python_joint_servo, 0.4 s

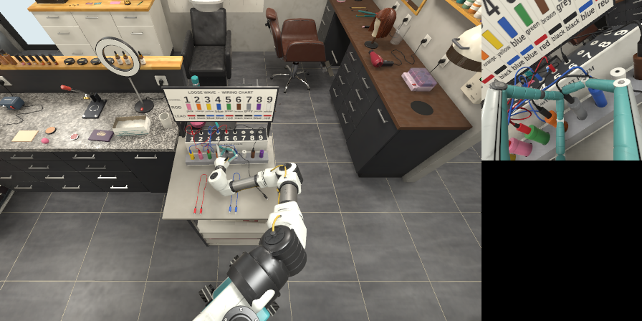R joints 45 53 -87 93 -14 -85 -87, 649 -480 1011, 65 -69 -31, -53 -12 -84, 3, tips 0 -3 167, 14 0 168, -7 0 166. Torso joints 533. Base. Head -42 57. Camera 24 -51 2045, 40 -35 -84, -66 -75 0
arm.servo_j([0.789, 0.928, -1.524, 1.622, -0.236, -1.479, -1.524])
arm.gripper.move(0.003)
arm.move_thumb(0.000, -0.003, 0.167)
arm.move_index(0.014, 0.000, 0.168)
arm.move_middle(-0.007, 0.000, 0.166)
torso.move(0.533)
base.move(0.000, 0.000, 0.000)
head.move(-0.725, 1.003)

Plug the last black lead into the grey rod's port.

arm.servo_j([0.767, 0.931, -1.506, 1.623, -0.249, -1.480, -1.445])
arm.gripper.move(0.009)
arm.move_thumb(0.000, 0.014, 0.158)
arm.move_index(-0.008, -0.005, 0.155)
arm.move_middle(0.008, -0.005, 0.156)
head.move(-0.723, 1.003)
